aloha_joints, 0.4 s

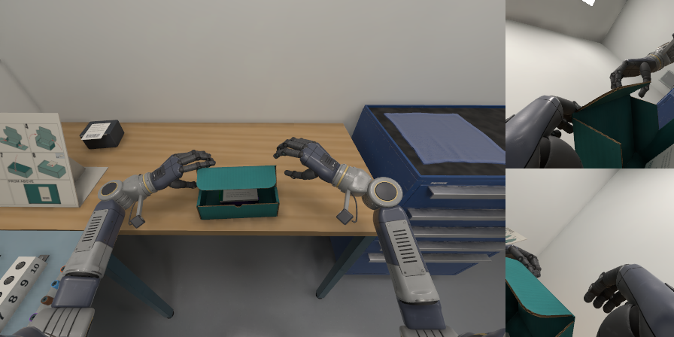R joints 56 29 -56 100 100 -50 -64, 529 -87 191, 51 67 -55, 27 48 83, 47, tips 15 16 124, 21 77 125, 4 78 125, -12 78 122, -28 80 109. L joints 53 37 -53 70 128 -73 -98, 545 142 134, 40 -80 -44, -4 47 -88, 89, tips 14 4 124, 21 -103 125, 4 -97 125, -12 -97 122, -27 -92 108. Torso joints 577. Base. Camera 115 0 582, 71 0 -70, -1 -100 0
[0.921, 0.649, -0.930, 1.225, 2.241, -1.270, -1.717, 0.93, 0.014, 0.004, 0.124, 0.021, -0.103, 0.125, 0.004, -0.097, 0.125, -0.012, -0.097, 0.122, -0.027, -0.092, 0.108, 0.979, 0.512, -0.977, 1.742, 1.739, -0.876, -1.123, 0.49, 0.015, 0.016, 0.124, 0.021, 0.077, 0.125, 0.004, 0.078, 0.125, -0.012, 0.078, 0.122, -0.028, 0.080, 0.109, 0.577, 0.000, 0.000, 0.000]

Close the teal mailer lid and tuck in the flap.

[0.908, 0.642, -0.924, 1.189, 2.242, -1.284, -1.748, 0.92, 0.015, 0.002, 0.125, 0.021, -0.101, 0.125, 0.004, -0.096, 0.125, -0.012, -0.096, 0.122, -0.028, -0.097, 0.107, 1.050, 0.471, -1.070, 2.059, 1.096, -0.798, -0.443, 0.49, 0.015, 0.016, 0.124, 0.021, 0.078, 0.125, 0.004, 0.077, 0.125, -0.012, 0.078, 0.122, -0.028, 0.080, 0.109, 0.577, 0.000, 0.000, 0.000]
